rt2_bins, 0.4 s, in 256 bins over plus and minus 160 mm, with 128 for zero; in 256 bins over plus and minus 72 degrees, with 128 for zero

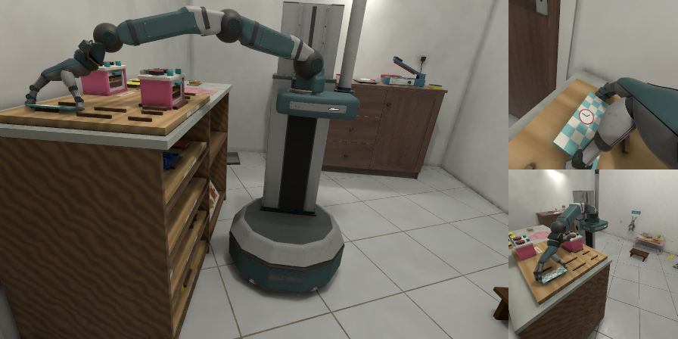R 513 -697 836, 41 -1 -91, 6 -100 4, 96, tips 15 -21 118, 21 112 120, 4 113 122. Base. Camera 1242 -95 1012, -92 -6 -39, -10 99 6

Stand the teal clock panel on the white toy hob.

0 127 129 133 127 130 129 0 128 130 129 128 128 128 128 127 128 128 128 128
